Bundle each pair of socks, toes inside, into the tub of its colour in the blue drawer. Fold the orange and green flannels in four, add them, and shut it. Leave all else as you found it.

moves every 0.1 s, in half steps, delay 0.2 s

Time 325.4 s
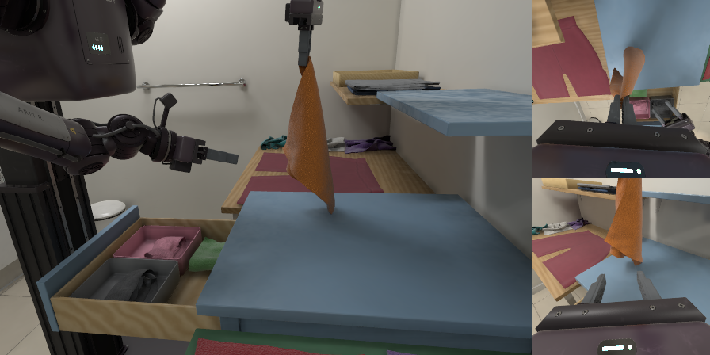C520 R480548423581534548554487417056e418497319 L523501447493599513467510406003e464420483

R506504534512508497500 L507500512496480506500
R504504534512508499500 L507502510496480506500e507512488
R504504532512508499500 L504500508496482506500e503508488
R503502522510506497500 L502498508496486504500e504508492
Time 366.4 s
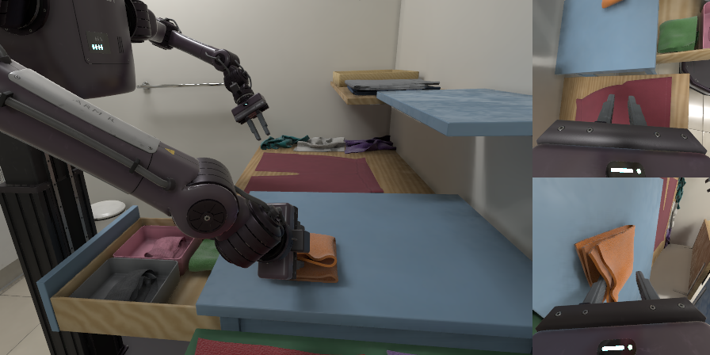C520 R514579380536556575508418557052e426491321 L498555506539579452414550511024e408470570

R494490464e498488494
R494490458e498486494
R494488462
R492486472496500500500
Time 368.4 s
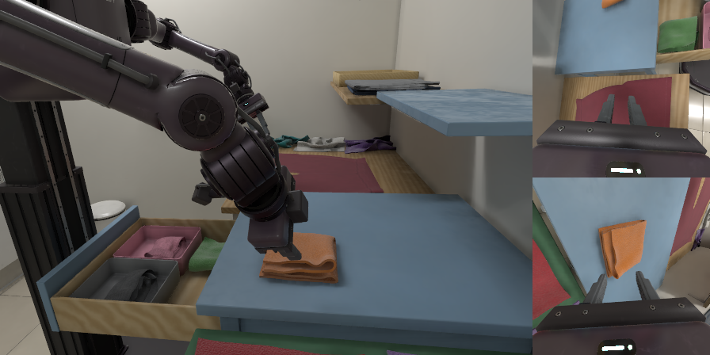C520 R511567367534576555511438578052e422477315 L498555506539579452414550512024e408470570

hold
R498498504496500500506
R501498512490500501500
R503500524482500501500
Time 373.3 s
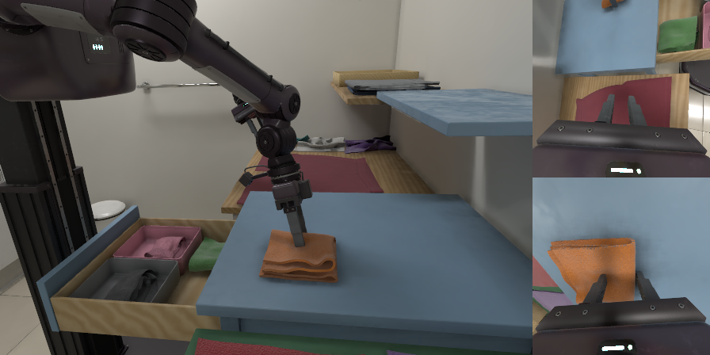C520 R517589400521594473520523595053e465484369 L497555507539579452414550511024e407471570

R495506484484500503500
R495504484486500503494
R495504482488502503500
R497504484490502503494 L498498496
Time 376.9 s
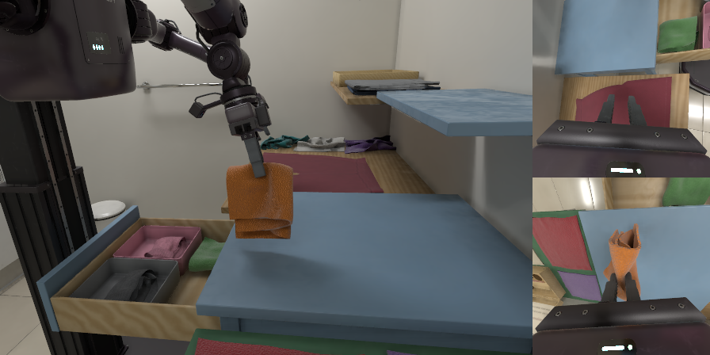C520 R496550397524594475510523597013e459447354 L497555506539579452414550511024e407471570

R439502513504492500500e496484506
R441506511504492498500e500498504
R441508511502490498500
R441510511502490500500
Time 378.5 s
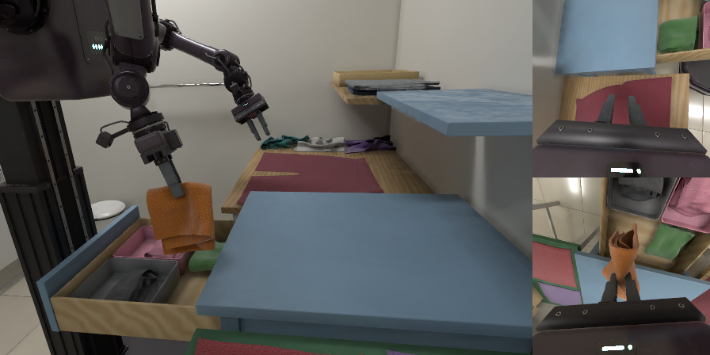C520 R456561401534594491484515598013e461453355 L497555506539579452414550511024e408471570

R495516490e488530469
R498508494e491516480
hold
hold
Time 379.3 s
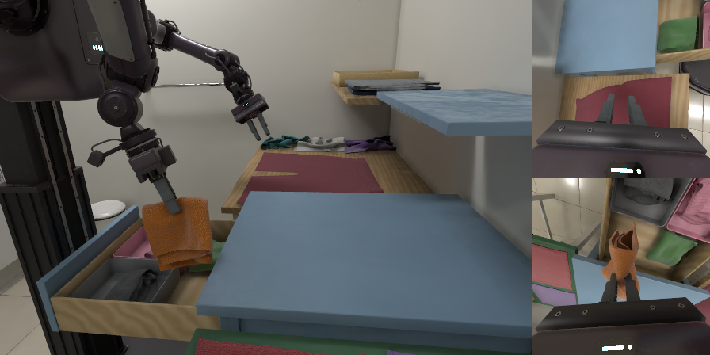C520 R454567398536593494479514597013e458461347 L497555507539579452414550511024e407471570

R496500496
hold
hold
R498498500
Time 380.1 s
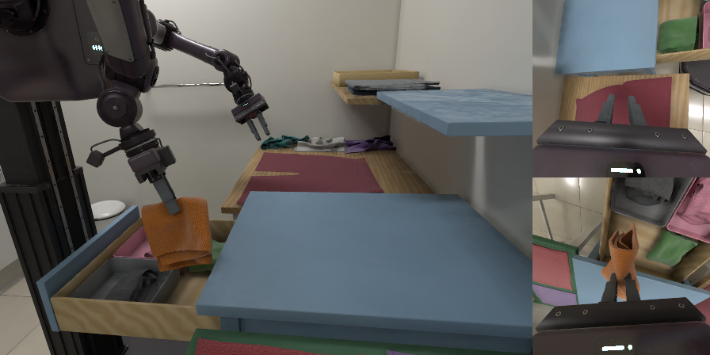C520 R454568398536593494479514597013e458461347 L498555506539579452414550511024e407471570

hold
hold
R496504496e491510486
R496508492502500498500e489520475
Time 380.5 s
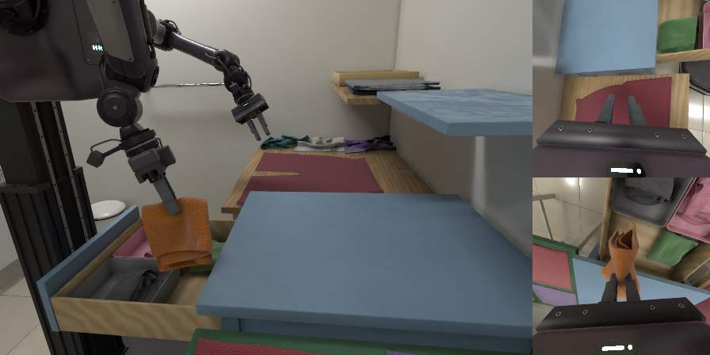C520 R454568398536593494479514597013e458461347 L498555506539579452414550511024e407471570

R495516488504502498500e474530459
R495522484504502498500e465538448
R495524482504502498500e457538446
R495526484504504498500e455538446
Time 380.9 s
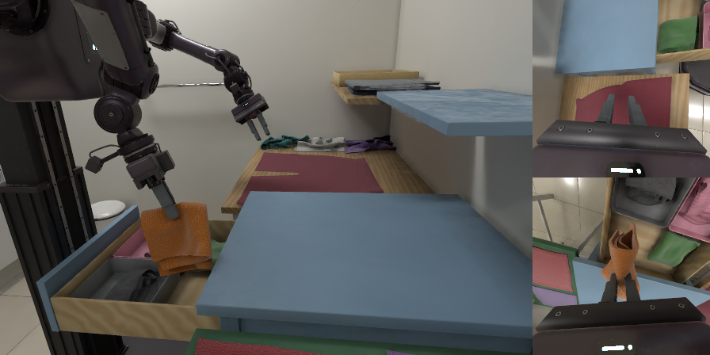C520 R454570396537593495481513597013e455466342 L497555507539579452414550511024e407471570

R495526486504504498500e451534451
R495526488504504498500e453530455
R497526488504506498500e456528466
R499524488504510496500e463528476
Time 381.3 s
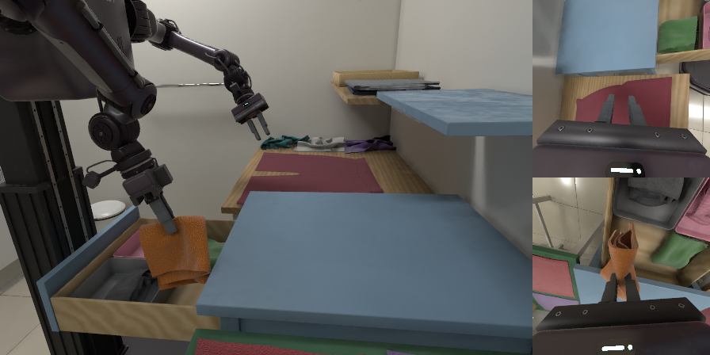C520 R453576393538592495483512598013e446474331 L498555506539579452414550511024e408471570

R499524488502512498500e469528484 Le506496500
R497526490500512498500e484526493
R498526492502512498504
R498526494502512498500
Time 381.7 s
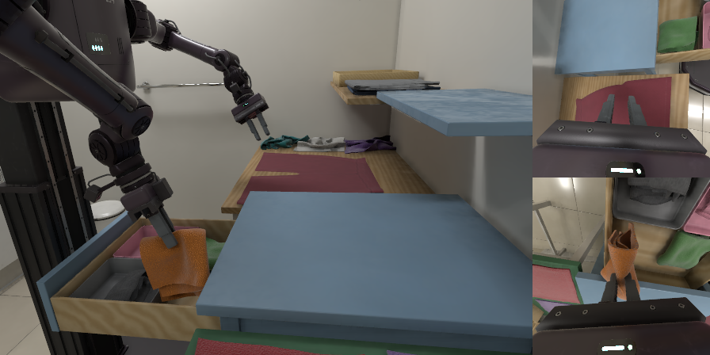C520 R453582390539592493491511599013e438481325 L497555506539579452414550511024e407471570

R498524496498508498500
R500524500498506498500
R498526504498504500500
R496526504496504500500
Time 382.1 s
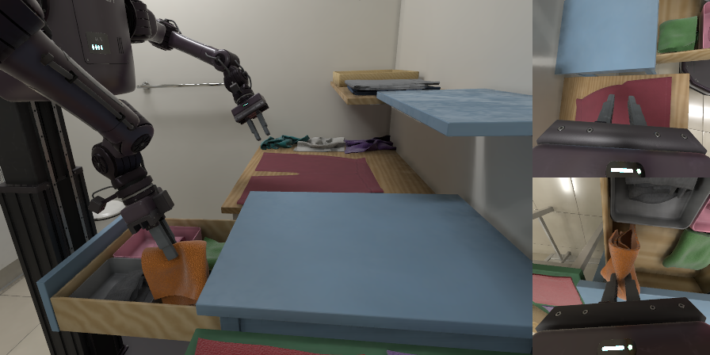C520 R453588389540591490498512599013e438485326 L498555506539579452414550511024e408471570

R498526506496504500500
R498522508496504500500
R498516506
R498510504498502498500
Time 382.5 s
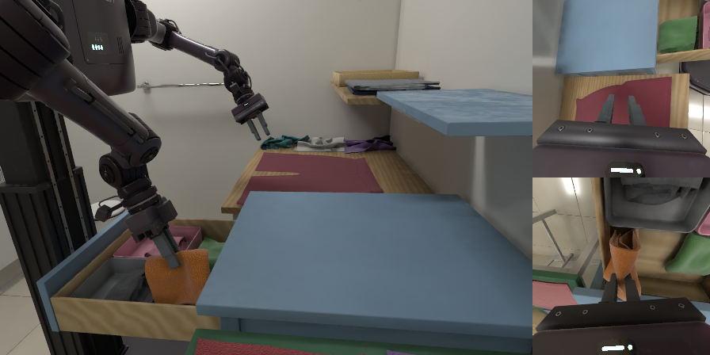C520 R453594391539591487500514599013e440491330 L498555506539579452414550511024e408471570

hold
hold
R498500498
hold
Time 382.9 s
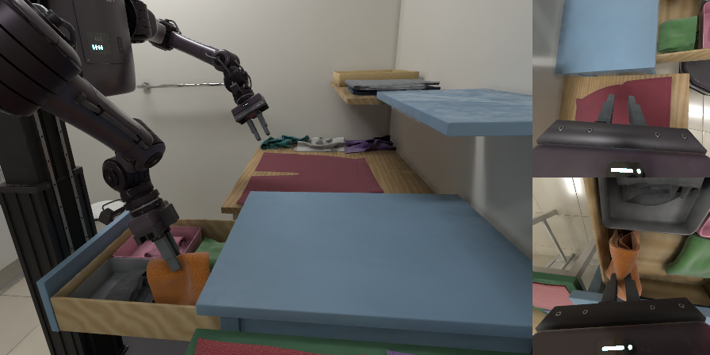C520 R453596392539591485501516599013e440495332 L498555506539579452414550511024e408471570

hold
hold
hold
hold
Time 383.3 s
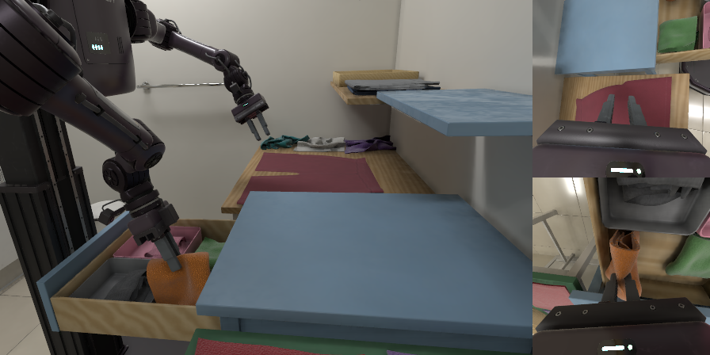C520 R453596392539591485501516599013e441495332 L497555506539579452414550511024e408471570

hold
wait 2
R500504500498502500500
R500508502
R502516506496504500500
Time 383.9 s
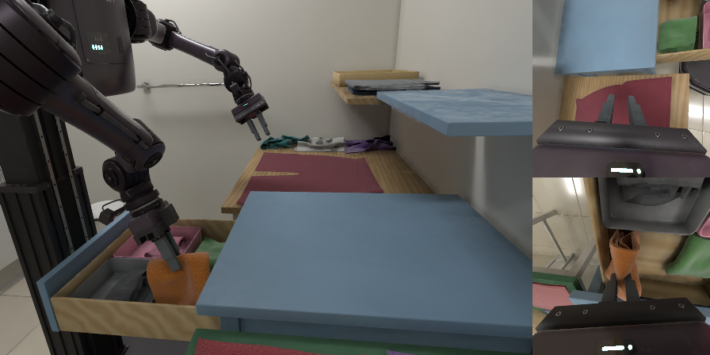C520 R453596392539591485501516599013e441495332 L498555506539579452414550511024e408471570

R505522510494506502500e504540530
R505526512492506502500e502546536
R507526514492508500500
R507526514492508500500
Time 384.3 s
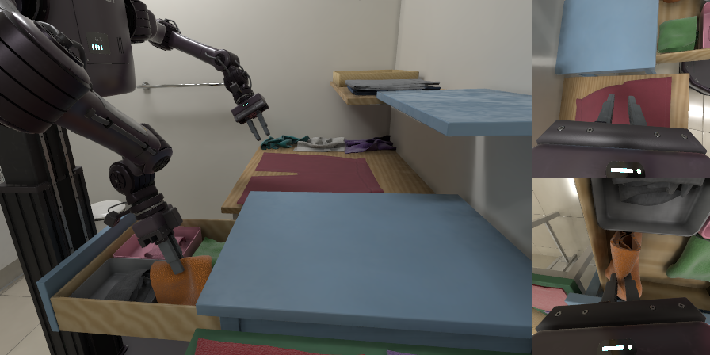C520 R454600393538591482503519598013e441501336 L497555506539579452414550511024e408471570

R505526514492506500500
R505526514492506500500
R507526516492504500500
R507526518492504500500
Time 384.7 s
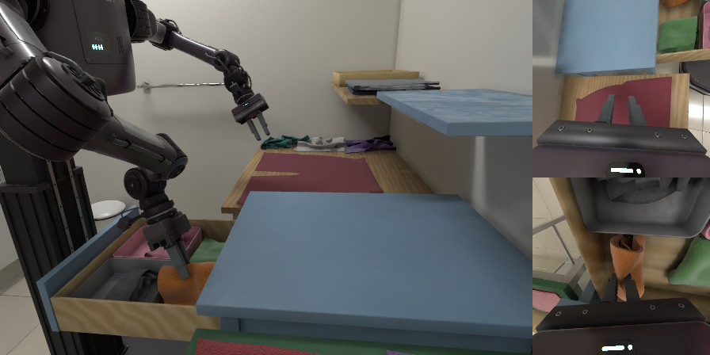C520 R456606397536590474508524597012e440511344 L498555506539579452414550511024e408471570

R505524518492506500500
R503522518492506500500
R505522520494504500500
R505520518494502500500
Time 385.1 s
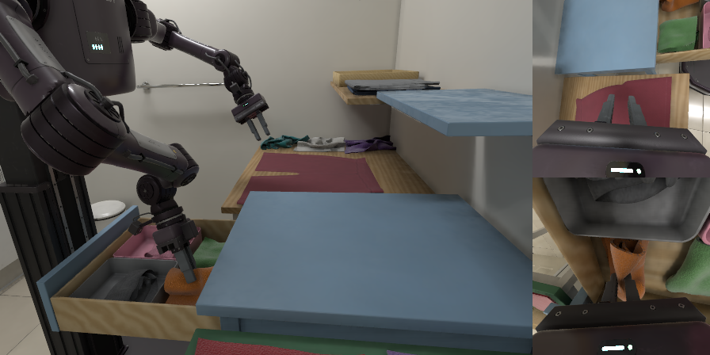C520 R458612401534588468511530595012e440518353 L498555506539579452414550511024e408471570

R505518516494502500500
R503516516496502500500
R503516516496500500500
R503516516496500498500
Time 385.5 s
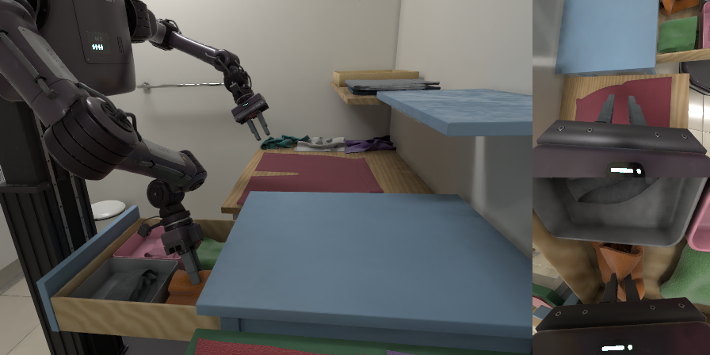C520 R459616405533587463513535593012e440523362 L497555506539579452414550511024e408471570

R503514516496500500500
R501512514
R501510512498500500500
R500508508
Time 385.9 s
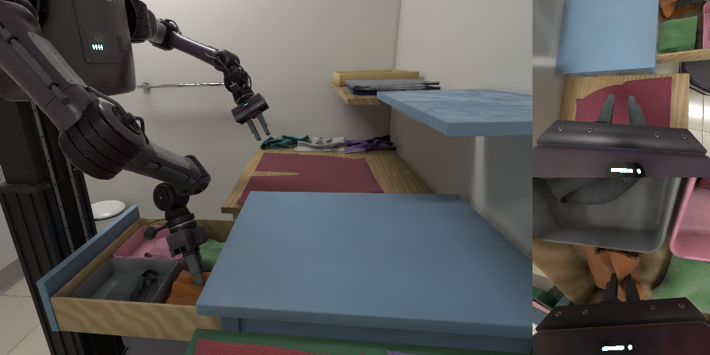C520 R460620409532586460513537592012e440524368 L497555506539579452414550511024e408471570

R498504506498500500500
hold
hold
hold
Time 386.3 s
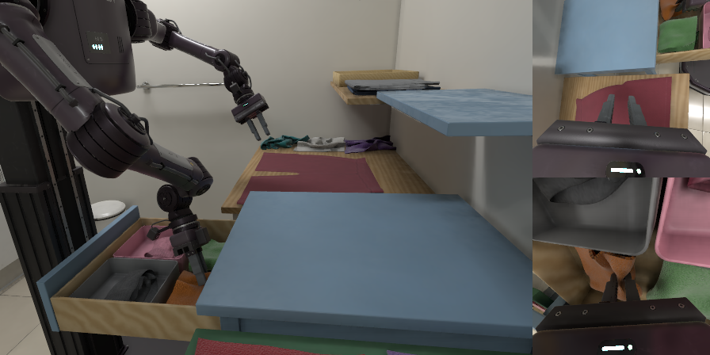C520 R460622411532585459512539591013e440525372 L498555506539579452414550511024e408471570

R498500500500500500540
R498498500500500500540
R498498500500500500540
R500498502500500500540
R500496502500500500536
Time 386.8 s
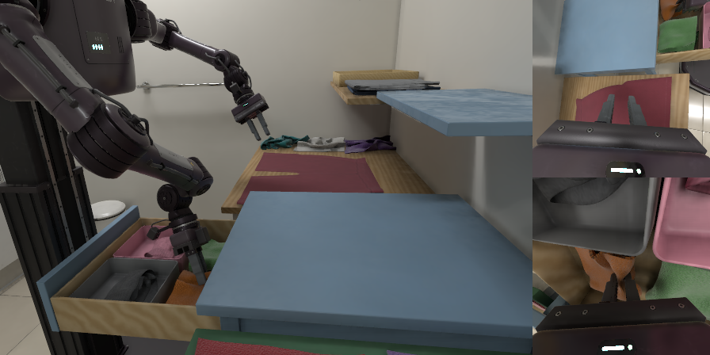C520 R460621412533585459512539591014e440526372 L497555506539579452414550511024e408471570

R500494502
R498494502
R498492504
hold
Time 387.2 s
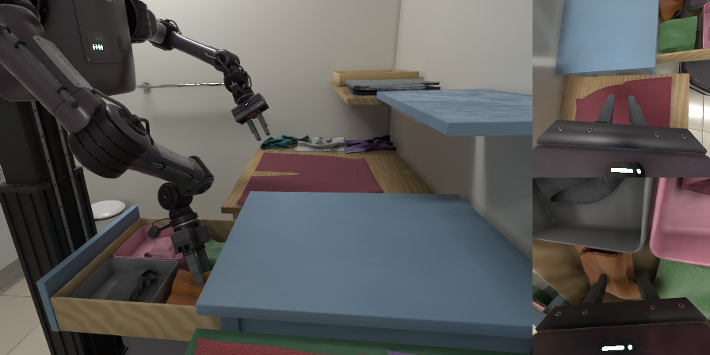C520 R461621412532585459512539591056e440526373 L498555506539579452414550511024e408471570

hold
hold
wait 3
R498496500
R498492504
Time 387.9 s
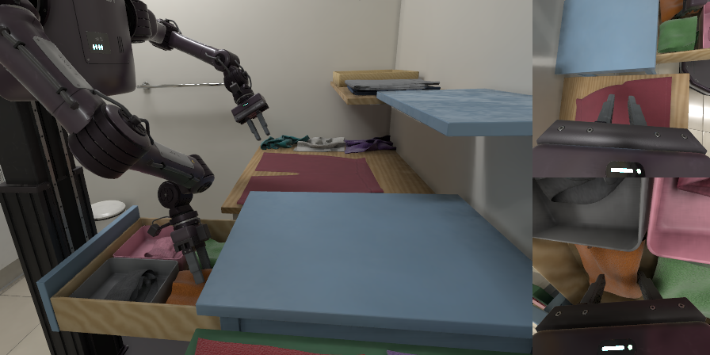C520 R461620413532585459512539591058e439526373 L498555506539579452414550511024e408471570

R496486508e490510505
R495482510e472522500
R495476510e435542486
R496472504e421544480
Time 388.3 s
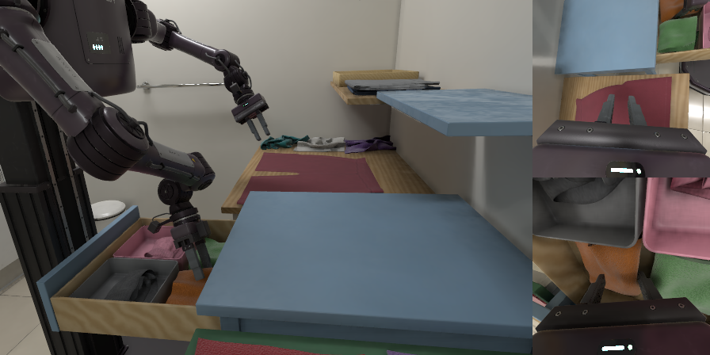C520 R460618414532585459512539591058e438527374 L498555506539579452414550511024e408471570

R494470496504502500500e437530477
R496466500510500499500e455518474
R496464500514500499500e460512468
R494460498516500499500e460506464
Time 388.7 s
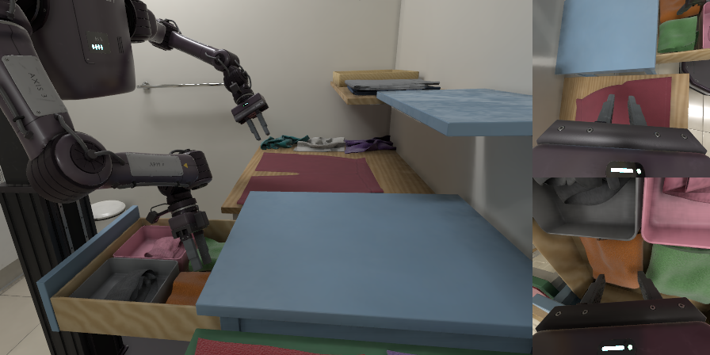C520 R460612415532587461513537592058e424535370 L497555506539579452414550511024e408471570

R490456497516500499500e456504464
R490454495518502499500e450504465
R488452493518502499500e446504469
R489450491516500499500e443502475
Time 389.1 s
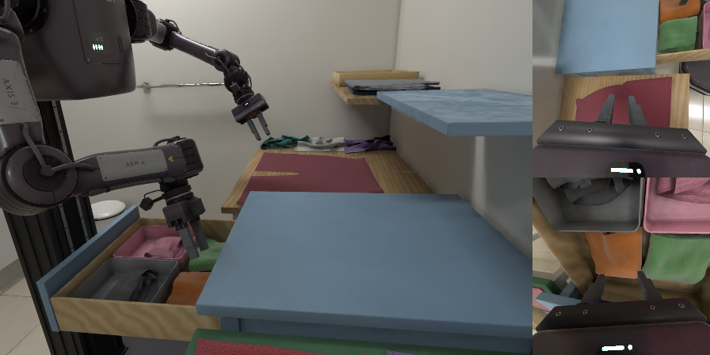C520 R458603415532591472513525596058e414537362 L498555506539579452414550511024e408471570

R491460490512500499500e453500483
R494476492506500500500e469500490
R496488496e486500495
R498496498e498500498
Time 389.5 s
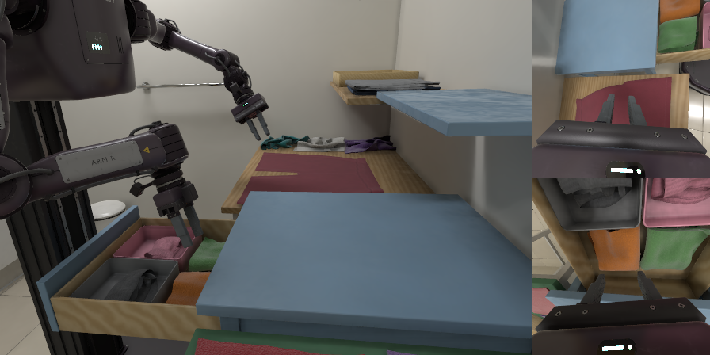C520 R457593414532593482513515598058e402537356 L497555506539579452414550511024e408471570

Re502502500
hold
R498498498502500498478
R496494494504502498500
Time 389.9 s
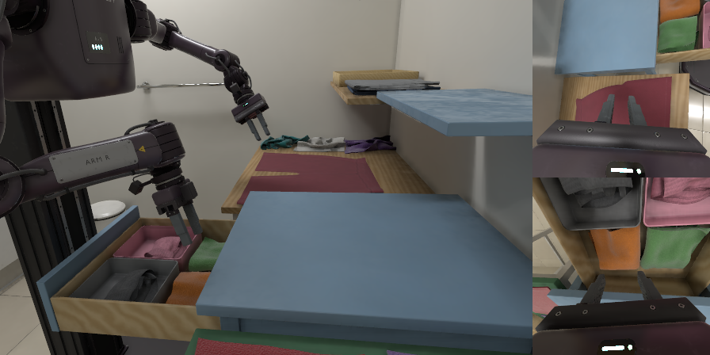C520 R457593413532593482513515598058e400537355 L498555506539579452414550511024e408471570

R495486490508506498500
R493476484516508495500
R493466478520512491500e512456421
R490464472524514491500e523432401
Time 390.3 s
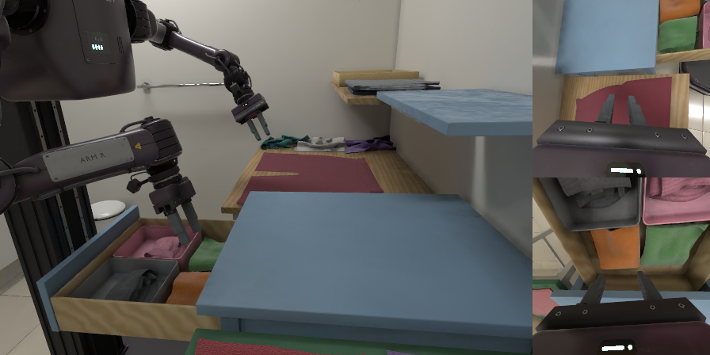C520 R456590412533593486516509598055e399536353 L498555506539579452414550511024e408471570

R484464473526514491500e540406390
R484468473524514491500e544386393
R484476473524514493500e527378408
R482480473524512493500e506384428
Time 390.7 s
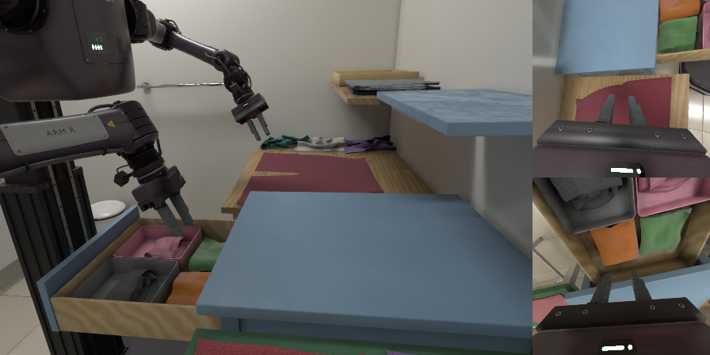C520 R454583407539592498527491596036e405521332 L497555506539579452414550512024e408471570

R482482471522512493500e489402445
R484482469522512491500e472424464
R482482467524514491500
R482482461523516489500
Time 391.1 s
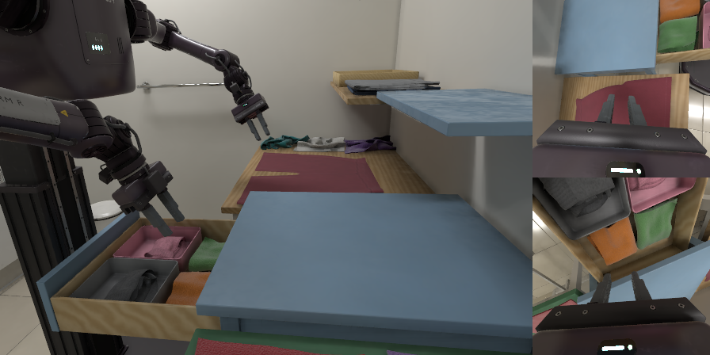C520 R450578401544589509535474590036e407497316 L497555506539579452414550511024e408471570

R478484457525516489500
R476484457525516489500
R474484457525516489500
R471486456525516489500
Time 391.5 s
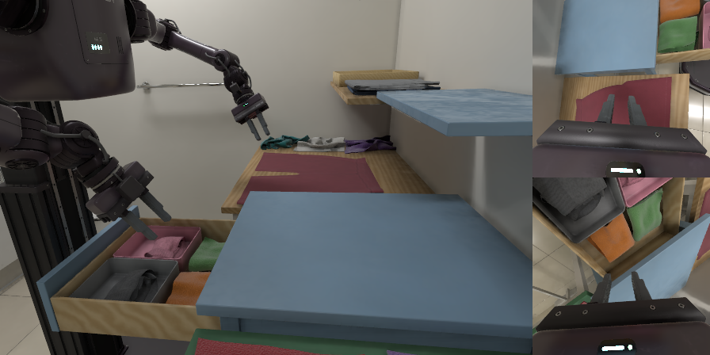C520 R446575392553583519542455579036e394484310 L497555506539579452414550511024e408471570

R469490454523514489500
R470492458524514491500
R476494467518510493500
R483498479512506495500
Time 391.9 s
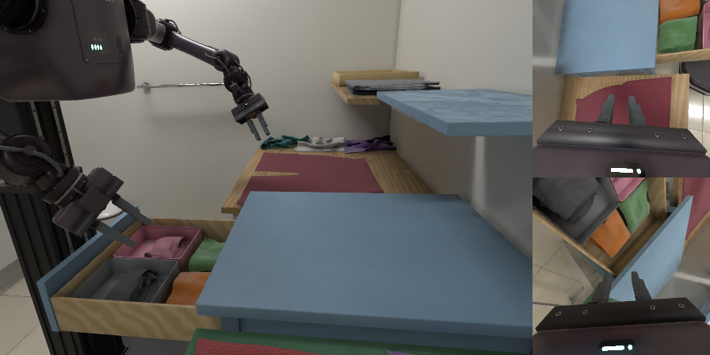C520 R440572382562574527546438564036e382471309 L497555506539579452414550511024e408471570

R491498488506504498500
hold
R498500500
hold
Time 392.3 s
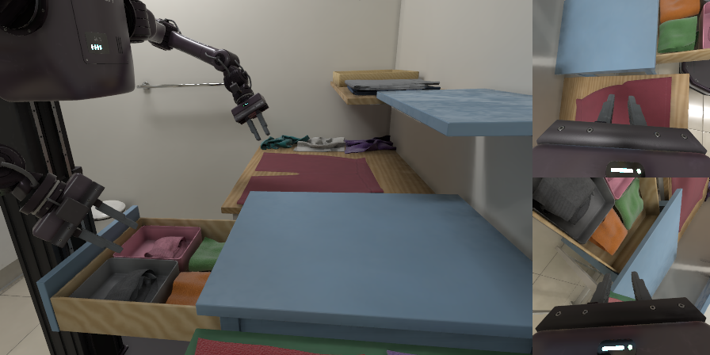C520 R437571378565570530547432556036e378466310 L497555506539579452414550511024e408471570

hold
hold
R498500502
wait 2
R500500500
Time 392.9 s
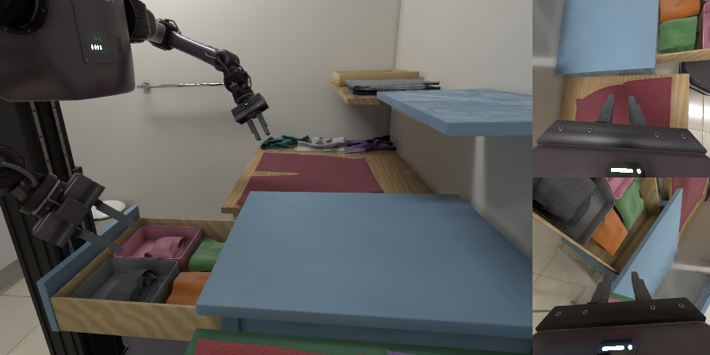C520 R437571379565570530547432556036e378467310 L497555506539579452414550512024e408471570

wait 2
B497500500
B488500500
B474500500
R490498501500500498500 B461500500
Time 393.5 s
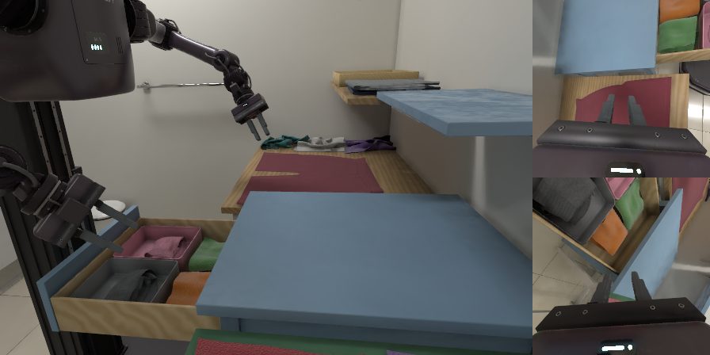C520 R437572379565570530547432556036e378467310 L497555506539579452414550512024e408471570

B451500500
B444500500
B441500500
B442500500
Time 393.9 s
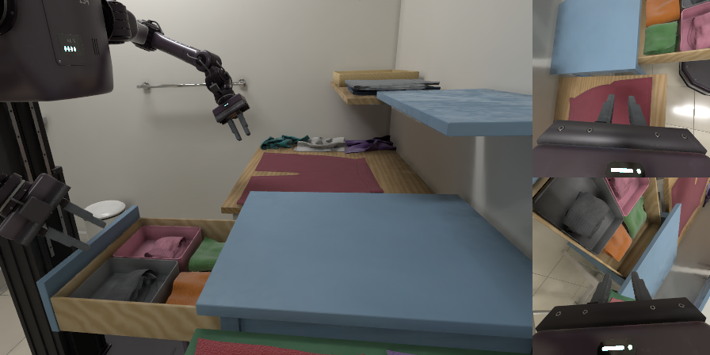C520 R418571381565570530547432556036e363467312 L478555509539579452414550511024e391471572

B448500500
B457500500
B468500500
B481500500
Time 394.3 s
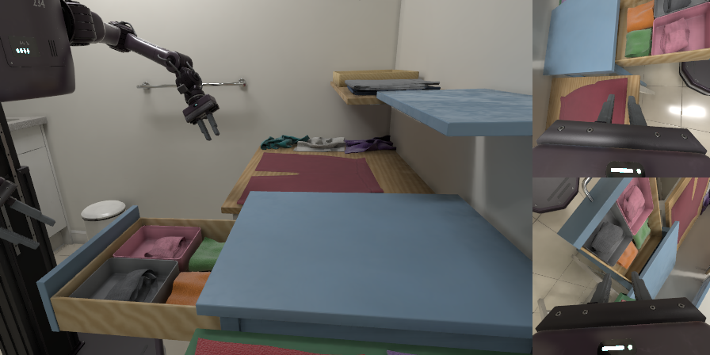C520 R393571385565570529547432557036e338467315 L454555512539579452414550511024e367471576

hold
hold
hold
hold
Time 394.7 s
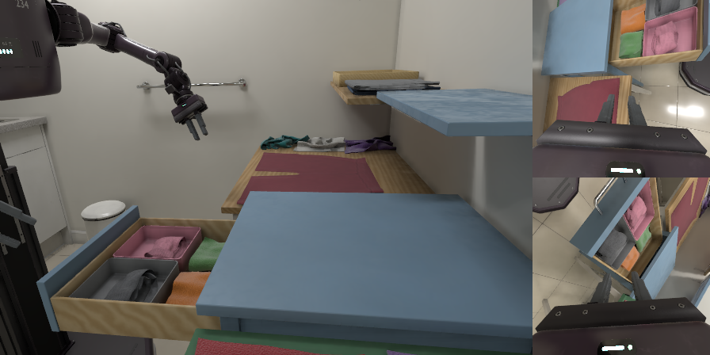C520 R386571386565570529547432557036e328467317 L447555513540579452414550511024e358471577

hold
hold
hold
hold
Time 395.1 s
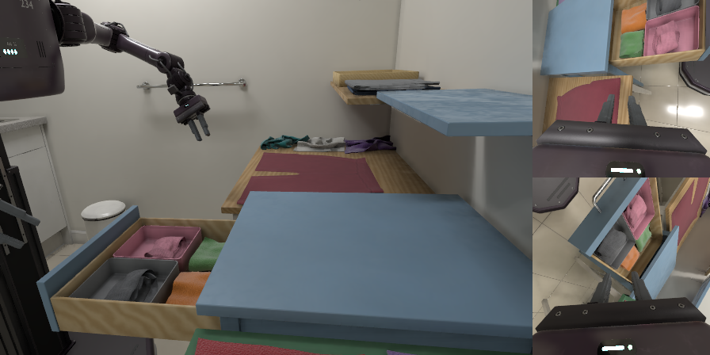C520 R387571386565570530547432557036e329467317 L448555513539579452414550512024e358471577

hold
hold
R488502503504502498500
R474504507508506496500
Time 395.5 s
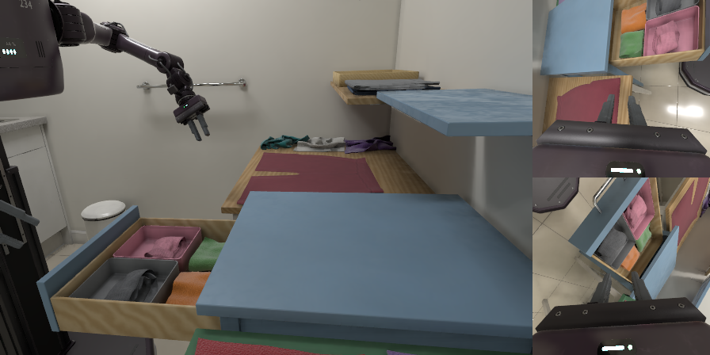C520 R387572386565570529547432557036e329467317 L448555513539579452414550511024e358471577

R459510512516510495500
R447516517522512493500
R445520521524514491500e520572505
R449520525523516489500e515586511
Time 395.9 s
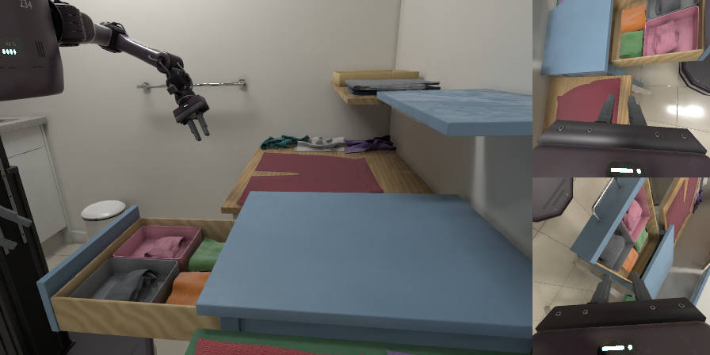C520 R381573388569565532548426548036e331471316 L447555513539579452414550511024e358471577

R460522530525516489500e503588518
R476524535523514489500e495584524
R486528541520512493500e490580531
R492530544516510493500e484574533
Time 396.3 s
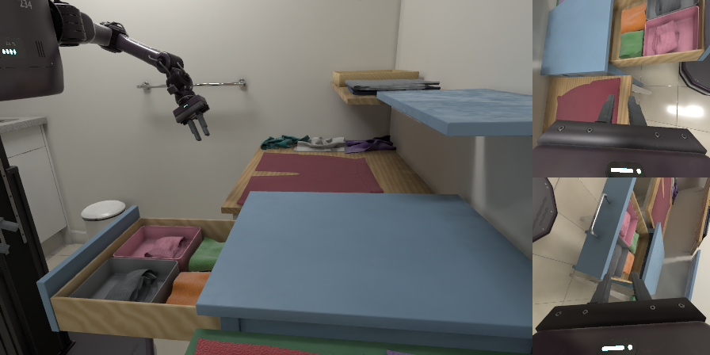C520 R371578394577553535546415527036e334488319 L447555513539579452414550512024e358471577

R495534548514510495500e480570539
R495536552514508495500e474566543
R497538552514508495500e467560548
R495538552514508495500e461556552
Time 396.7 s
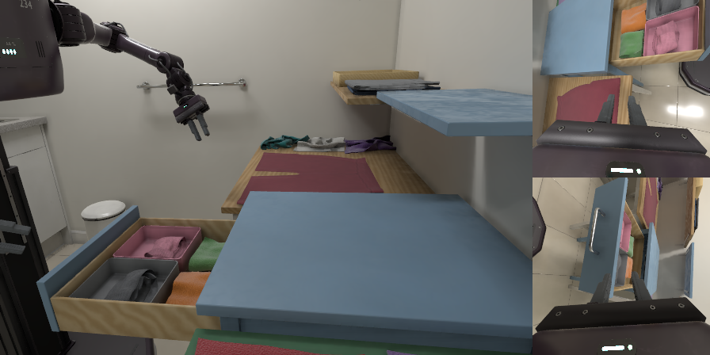C520 R370585404583545535543411513036e330505326 L448555513539579452414550511024e358471577

R497538548514508495500e457548554
R498538544514508495500e465544556
R500536538510508495500
R502534534506504498500
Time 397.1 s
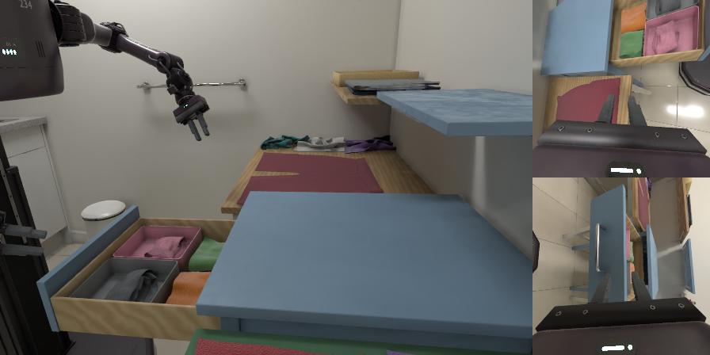C520 R370594415587537534539408500036e322517338 L447555513539579452414550511024e358471577

R504534532504502500500
R506534530
R508534528
R509532526
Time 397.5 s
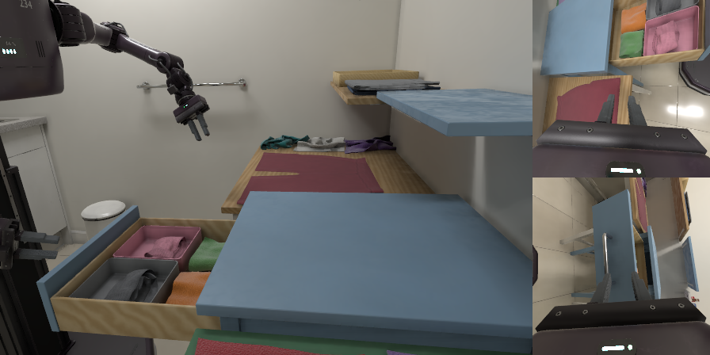C520 R371602423588534532537407495036e319525349 L448555513539579452414550511024e358471577

R511530521
R511528519
R509520514
R506512506
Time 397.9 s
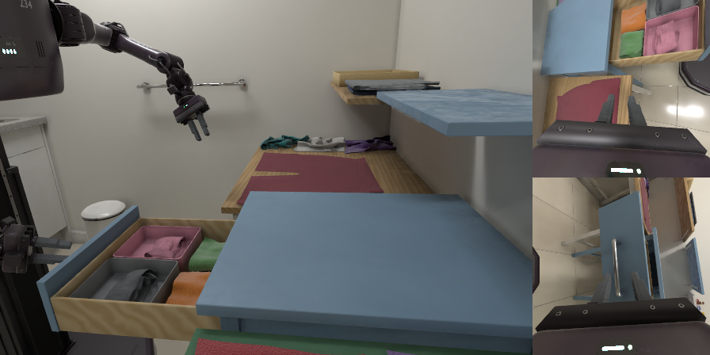C520 R373609429588534532538408495036e319530356 L447555513539579452414550511024e358471577

R502506500
hold
R498500500
hold
